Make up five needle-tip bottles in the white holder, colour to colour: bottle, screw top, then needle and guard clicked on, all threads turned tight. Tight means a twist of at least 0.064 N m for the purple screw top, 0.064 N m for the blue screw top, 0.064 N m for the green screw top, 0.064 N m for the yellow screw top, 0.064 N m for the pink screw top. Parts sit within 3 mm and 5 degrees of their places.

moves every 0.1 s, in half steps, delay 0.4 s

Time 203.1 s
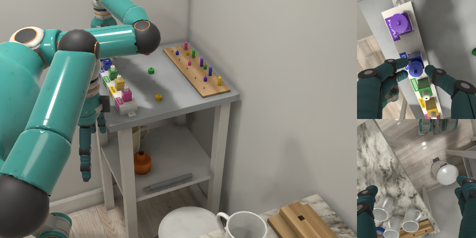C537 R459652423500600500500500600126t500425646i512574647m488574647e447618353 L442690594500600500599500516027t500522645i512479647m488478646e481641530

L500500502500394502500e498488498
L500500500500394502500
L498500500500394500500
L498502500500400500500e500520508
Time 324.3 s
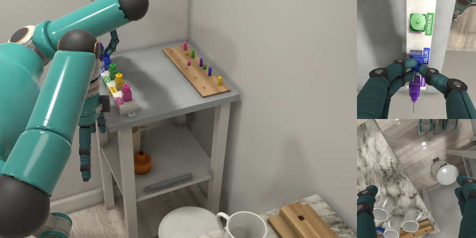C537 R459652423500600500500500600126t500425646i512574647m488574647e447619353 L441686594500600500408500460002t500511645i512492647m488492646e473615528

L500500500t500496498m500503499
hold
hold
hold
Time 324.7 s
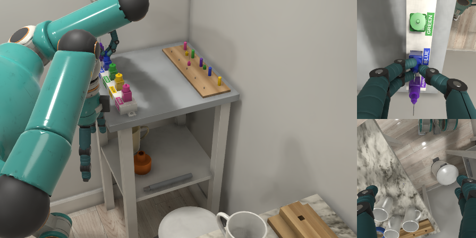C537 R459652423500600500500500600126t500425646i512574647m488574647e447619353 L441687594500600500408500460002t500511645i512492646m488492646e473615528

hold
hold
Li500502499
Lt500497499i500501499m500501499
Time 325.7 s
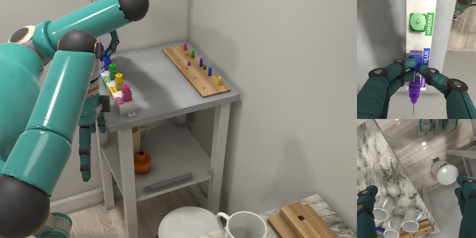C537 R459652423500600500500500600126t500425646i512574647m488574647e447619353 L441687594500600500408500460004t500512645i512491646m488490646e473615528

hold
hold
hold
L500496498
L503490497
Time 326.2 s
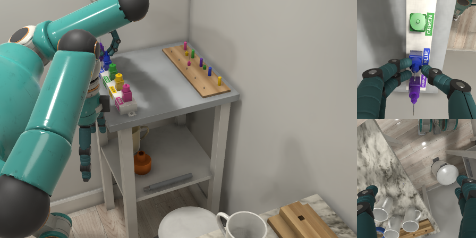C537 R459652423500600500500500600126t500425646i512574647m488574647e447619353 L441687594500600500408500460014t500516645i512485646m488485646e473615528

L503486495
L503486495
L503492497
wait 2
Lt500498500i500502500m500502500
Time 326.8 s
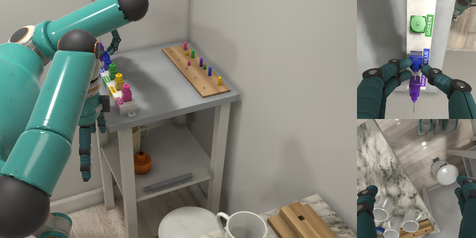C537 R459652423500600500500500600126t500425646i512574647m488574647e447619353 L442685593500600500408500460014t500516645i512485646m488485646e473615526

Lt500496500i500504500m500505500
Lt500496500
Lt500496500i500504500m500505500
Lt500496500i500504500m500505500
Lt500496500i500504500m500505500
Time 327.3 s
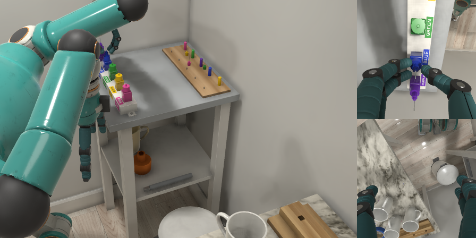C537 R459652423500600500500500600126t500425646i512574647m488574647e447619353 L442684593500600500408500460013t500515645i512485646m488486646e473614526

Lt500496500i500504500m500505500
Lt500496500i500505500m500504500
Lt500501500m500500499
Lt500498499i500501499m500503498
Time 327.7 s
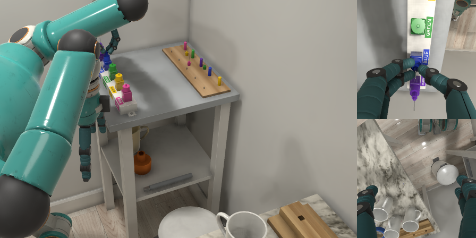C537 R459652423500600500500500600126t500425646i512574647m488574647e447619353 L442684593500600500408500460001t500510645i512490646m488492647e473614526

Lt500496497i500501498m500505497
L500504498t500495498m500505498
L498510498t500495498i500501499m500506498
L498514498i500501500
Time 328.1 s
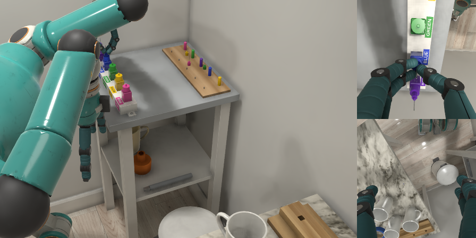C537 R459652423500600500500500600126t500425646i512574647m488574647e447619353 L442684593500600500408500460000t500509646i512494646m488493647e473614526

L498518498t500497499m500506498
L497522497
L497526495t500497499
L497528495
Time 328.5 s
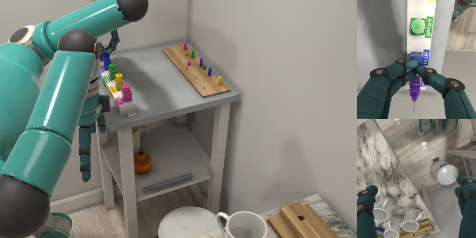C537 R459652423500600500500500600126t500425646i512574647m488574647e447619353 L442684593501600501408501460000t500507644i512495645m488492647e473614525

L497530495
L499530496
hold
L498516498
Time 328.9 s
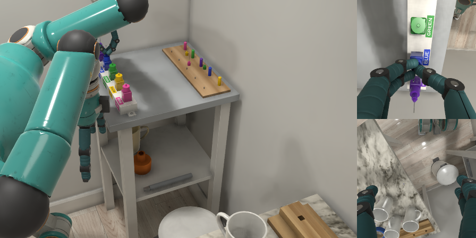C537 R459652422500600500500500600126t500425646i512574647m488574647e447619353 L442685593501600502408502460000t500505643i512495645m488491646e473615525

L498502498
L498498498
hold
hold
L500502500
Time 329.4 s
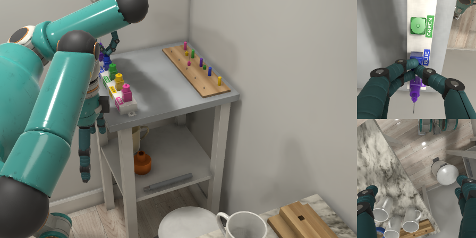C537 R459652422500600500500500600126t500425646i512574647m488574647e447619353 L442685593501600502408502460000t500506643i512495645m488491646e473615525

Lt500497499m500506498
Lt500499500m500502499
Lt500501500i500499500m500499500
Lt500502500i500498500m500498500
Lt500503500i500496500m500497500
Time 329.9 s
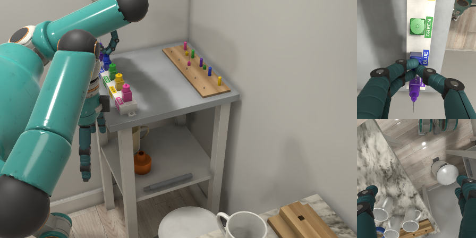C537 R459652423500600500500500600126t500425646i512574647m488574647e447619353 L442684592500600501408501460000t500506644i512495645m488492647e473615525

Lt500505500i500495500m500495500
Lt500510501i500490501m500490500
Li500491501m500489500
Lt500507501i500492501m500494500
Lm500498500
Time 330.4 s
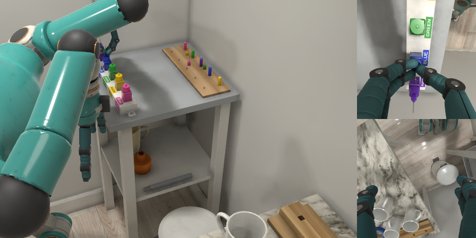C537 R459652423500600500500500600126t500425646i512574647m488574647e447619353 L442684592500600500408501460000t500508644i512494645m488491647e473615525

L500498500m500501500
L500488500
L500476500
L500464500
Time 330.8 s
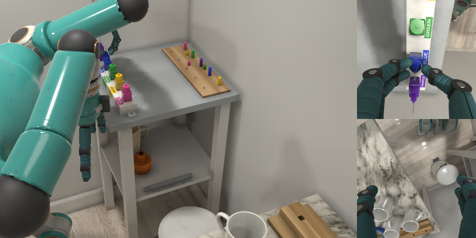C537 R459652423500600500500500600126t500425646i512574647m488574647e447619353 L442685592500600500408500460018t500517645i512484646m488481647e473615526

L504458501
L535472510500498500500
L572492518500496500500
L593510523500494502500
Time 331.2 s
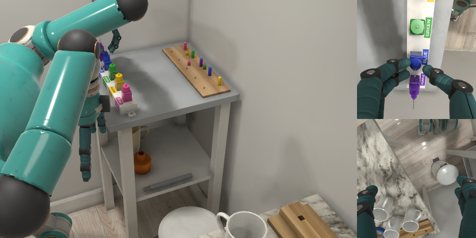C537 R459652423500600500500500600126t500425646i512574647m488574647e447619353 L442682592500600500408501460020t500519646i512482646m488482647e473614525

L597520522498492500500e516532504
L596524522498490498500e512528509
L593524523500490498500e511528513
L595524524500490500500
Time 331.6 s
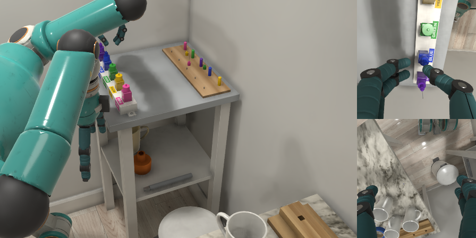C537 R459652423500600500500500600126t500425646i512574647m488574647e447619353 L449676594500600500409500458020t500519646i512482646m488482647e473614523

L595522524500490498500
L595524524500492498500
L595524524500492498500
L593524523500490498500e505526540
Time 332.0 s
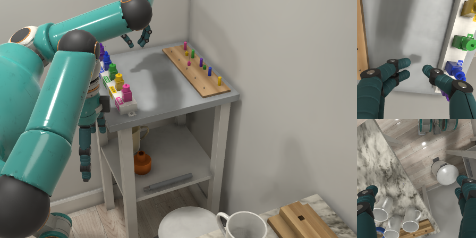C537 R459652423500600500500500600126t500425646i512574647m488574647e447619353 L471681600500600500412499452020t500519646i512482646m488482647e476621525

L593524523500490498500e502524546
L591524523500490498500e501530551
L583524523500490498500e497528557
L560522516500492498500
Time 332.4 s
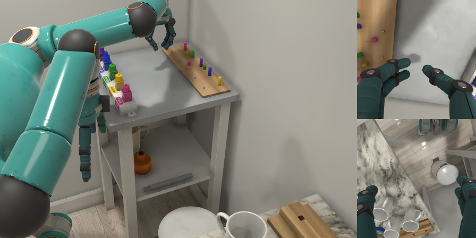C537 R459652423500600500500500600126t500425646i512574647m488574647e447619353 L492686605499600499416499446020t500519646i512482646m488482647e478629532

L533520510500494498500
L513512505500496498500
L503506503
hold
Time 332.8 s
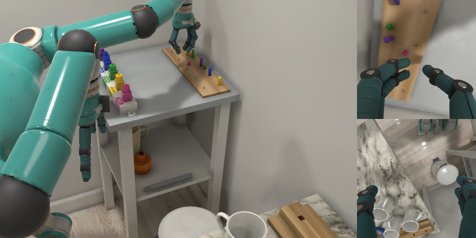C537 R459652423500600500500500600126t500425646i512574647m488574647e447619353 L512692610499600499420499440020t500519646i512482646m488482647e478635543

hold
L498506500
L496516499
L496530499
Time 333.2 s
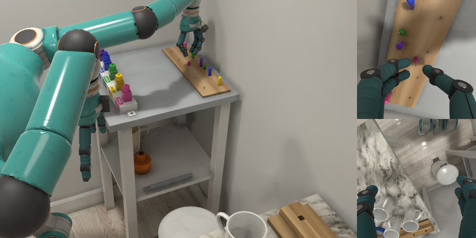C537 R459652423500600500500500600126t500425646i512574647m488574647e447619353 L516695611500600499422500438020t500519646i512482646m488482647e478638547

L498538500
L500536498
L500530500
L500520500
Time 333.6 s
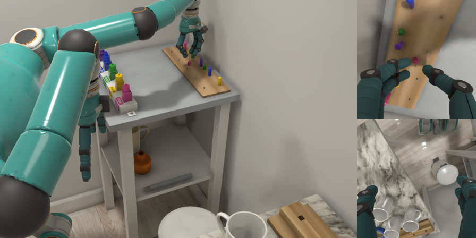C537 R459652423500600500500500600126t500425646i512574647m488574647e447619353 L516696611500600500422500438020t500519646i512482646m488482647e478639546

L500512500
hold
hold
hold
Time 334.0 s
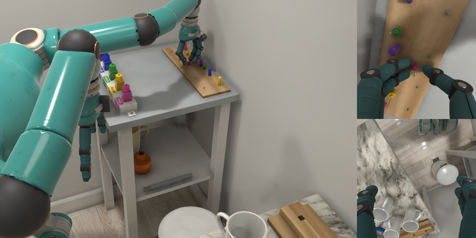C537 R459652423500600500500500600126t500425646i512574647m488574647e447619353 L516704611500600500422500438020t500519646i512482646m488482647e479643546

Lt500495500i500504500m500505500
hold
Lt500495500m500505500
Lt500495500i500504500m500505500
Lt500495500i500504500m500505500
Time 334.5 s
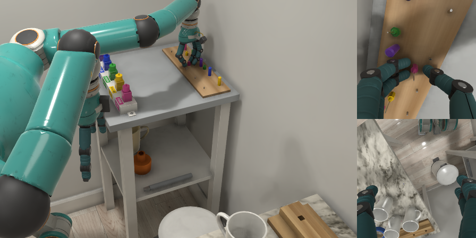C537 R459652423500600500500500600126t500425646i512574647m488574647e447619353 L516705611500600500422500438020t500519646i512482646m488482647e479644546

Lt500495500i500504500m500505500
L500500500t500495500i500504500m500505500
Lt500500499i500504501m500500499
Li500505500m500500499
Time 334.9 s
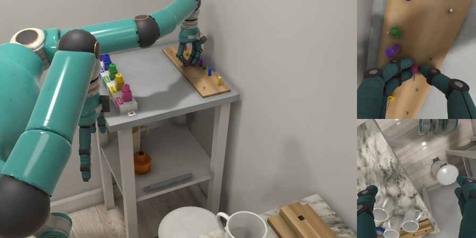C537 R459652423500600500500500600126t500425646i512574647m488574647e447619353 L516705611500600500422500438010t500513646i512486646m488487647e479644546

Lt500501499i500506500
Lt500496499i500501499m500503499
Lt500492498i500502499m500505499
Lt500494498i500502498m500504499
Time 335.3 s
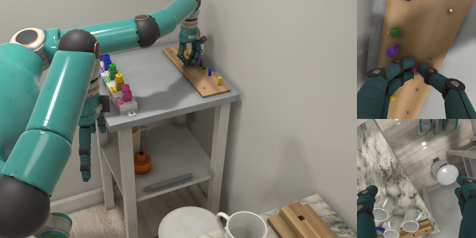C537 R459652423500600500500500600126t500425646i512574647m488574647e447619353 L516705611500600500422500438004t500510646i512489647m488489647e479644546

hold
hold
hold
Lm500504499
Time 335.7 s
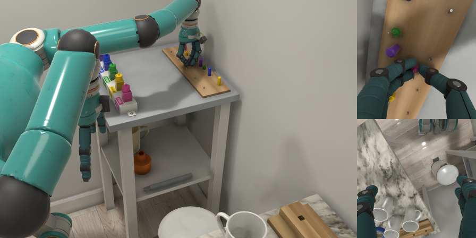C537 R459652423500600500500500600126t500425646i512574647m488574647e447619353 L516705611500600500422500438003t500510646i512491647m488490646e479644546

hold
Lt500495499
hold
Lt500495498
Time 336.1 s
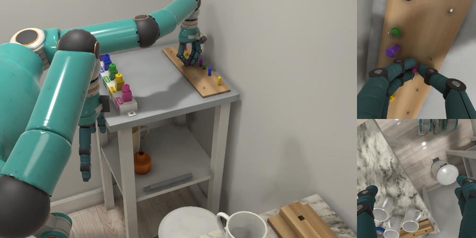C537 R459652423500600500500500600126t500425646i512574647m488574647e447619353 L516705611500600500422500438002t500510645i512492646m488490647e479644546

L500498500
L500492500
L500480500m500505498
L491472488t500495498
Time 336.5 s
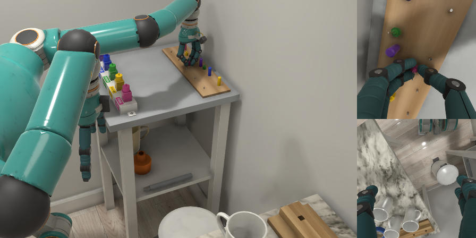C537 R459652423500600500500500600126t500425646i512574647m488574647e447619353 L516705611500600500422500438002t500510646i512492646m488490647e479644546

L473472465500504500500e506470448
L458474443500506500500i500504499e506466419
L444474430500508502500e503470406
L439476425500508502500e498470403
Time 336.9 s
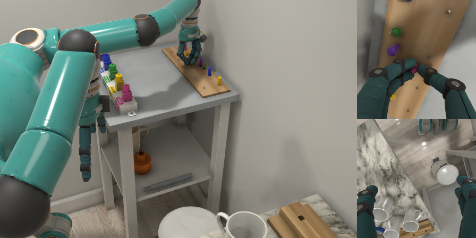C537 R459652423500600500500500600126t500425646i512574647m488574647e447619353 L516703611500600500422500438002t500509645i512491647m488489647e479643546

L437478424500508502500i500504498
L437476424500508502500
L440476423500508502500
L440476423500508502500
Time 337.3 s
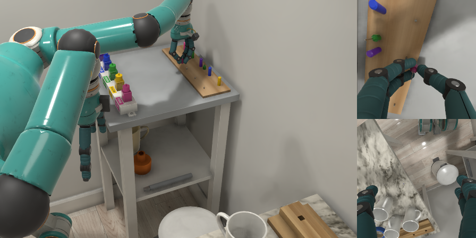C537 R459652423500600500500500600126t500425646i512574647m488574647e447618353 L507697600501600500419500441002t500509645i512491647m488490647e480636530

L437476424500510502500e469476419
L437478424500510502500e463474420
L440478423500508502500
L439476425500508502500
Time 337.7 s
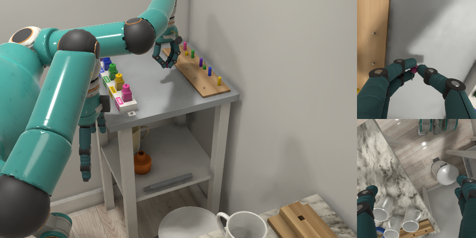C537 R459652423500600500500500600126t500425646i512574647m488574647e447619353 L494692583501600500416501446001t500509645i512492646m488490647e477631510

L439476425500508502500
L441478427500508502500
L446480430500508502500
L457490445500508502500
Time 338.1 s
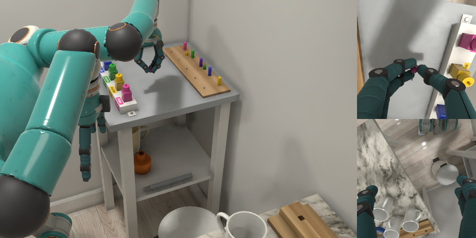C537 R459652423500600500500500600126t500425646i512574647m488574647e447619353 L480687565501600500413501452001t500509645i512492646m488490647e469626491

L473502467500506502500
L487508485
L495506495498502502500
hold
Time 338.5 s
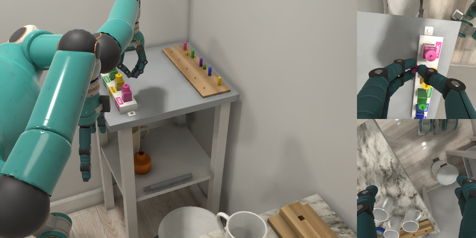C537 R459652423500600500500500600126t500425646i512574647m488574647e447619353 L467682549501600500410501457001t500509645i512492646m488490647e457625475

hold
hold
L502502500
L500506498
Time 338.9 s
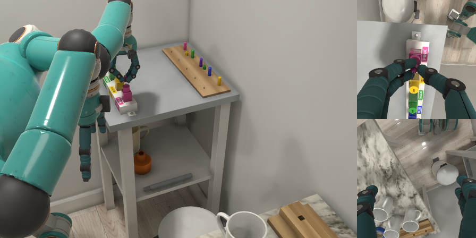C537 R459652423500600500500500600126t500425646i512574647m488574647e447619353 L463683544500600500408500460001t500509645i512492646m488490647e453627470

L500508498
L500506500
L500506500e498496500
L500506500
L500506500
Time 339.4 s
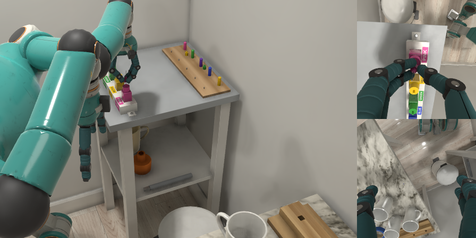C537 R459652423500600500500500600126t500425646i512574647m488574647e447619353 L463683544500600499408500460001t500509645i512492646m488490647e454627470

hold
L500502500
L500502500
L500504500
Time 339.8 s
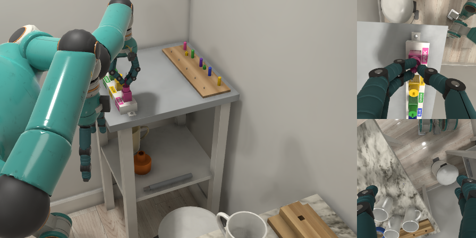C537 R459652423500600500500500600126t500425646i512574647m488574647e447619353 L463685544500600500408500460001t500509645i512492646m488490647e454627470

L500504500
L500504500
L500504500
L500506500
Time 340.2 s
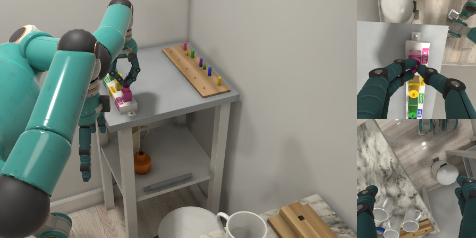C537 R459652423500600500500500600126t500425646i512574647m488574647e447619353 L463685544500600500408500460001t500509645i512492646m488490647e454628470

L500506500
L500506500
L500506500
L500500500
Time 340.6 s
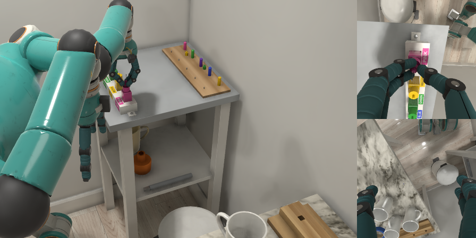C537 R459652423500600500500500600126t500425646i512574647m488574647e447619353 L463686544500600500408500460001t500509645i512492646m488490647e454628470

hold
hold
hold
hold
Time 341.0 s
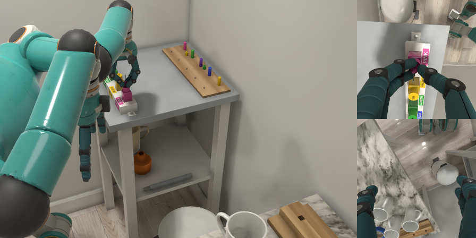C537 R459652423500600500500500600126t500425646i512574647m488574647e447619353 L463687544500600500408500460001t500509645i512492646m488490647e454629470

hold
Lt500496498i500502499m500503499
L500500500t500499500i500501500m500501500
Lt500501500i500499500m500499500
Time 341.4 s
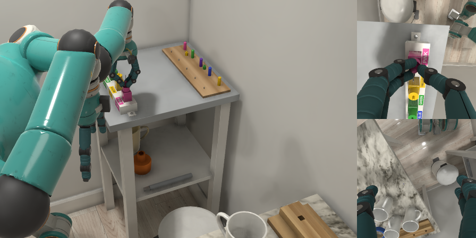C537 R459652423500600500500500600126t500425646i512574647m488574647e447619353 L463687544500600500408500460001t500509645i512492646m488490647e454629470

Lt500502500i500498500m500498500
Lt500503500i500497500m500496500
Lt500504500i500495500m500495500
Lt500504500
Li500496500
Lm500500499
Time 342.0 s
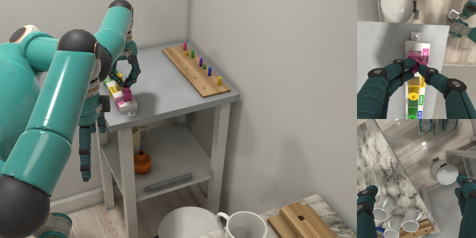C537 R459652423500600500500500600126t500425646i512574647m488574647e447619353 L463687544500600500408500460004t500511646i512491646m488488647e454629470

Lt500501500m500501500
hold
Li500499501
hold
hold
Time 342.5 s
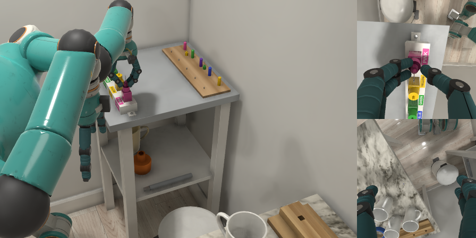C537 R459652423500600500500500600126t500425646i512574647m488574647e447619353 L463687544500600500408500460013t500516646i512486646m488485647e454629470

hold
L502494498
L505488497
L505486495
L505488495
L502492498
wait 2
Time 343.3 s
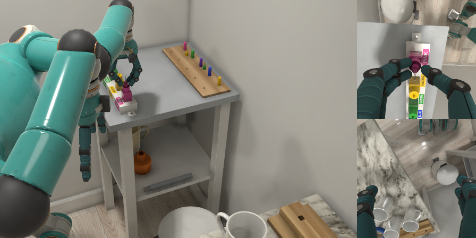C537 R459652423500600500500500600126t500425646i512574647m488574647e447619353 L464685544500600500408500460014t500516646i512485647m488485647e454628470

hold
Lt500494500i500506500m500506500
hold
Li500506500m500506500
Lt500494500i500506500m500506500
Lt500494500i500506500m500506500
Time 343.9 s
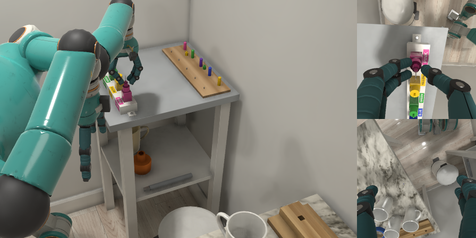C537 R459652423500600500500500600126t500425646i512574647m488574647e447619353 L464684543500600500408500460014t500516646i512485647m488485647e453627470

Lt500497499i500503499m500503499
L500504498t500495497i500504497m500505497
L498510498i500503498m500506497
L498514498t500494498i500504499m500507497
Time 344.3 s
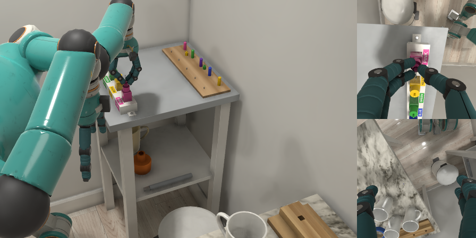C537 R459652423500600500500500600126t500425646i512574647m488574647e447619353 L464684543500600500408500460001t500510646i512491647m488491647e453627470

L498518498m500507498
L497522497t500496499
L497524497t500495498
L497528497
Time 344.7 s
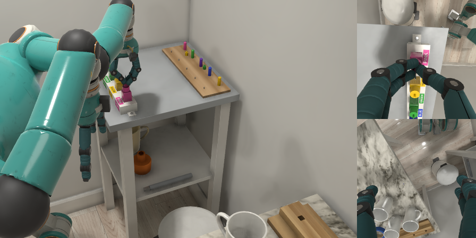C537 R459652423500600500500500600126t500425646i512574647m488574647e447619353 L464684543500600500408500460000t500507645i512496645m488492647e453628469

L497532495
hold
L497532497
L497522497
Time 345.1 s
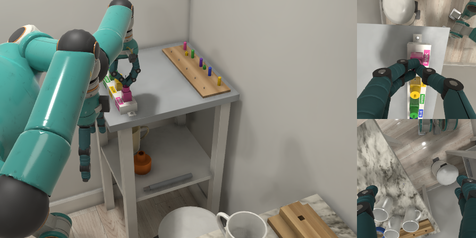C537 R459652422500600500500500600126t500425646i512574647m488574647e447619353 L464685543501600501408501460000t500506645i512497646m488492646e453629469

L498506498
L498500498
L498502498
L498502500
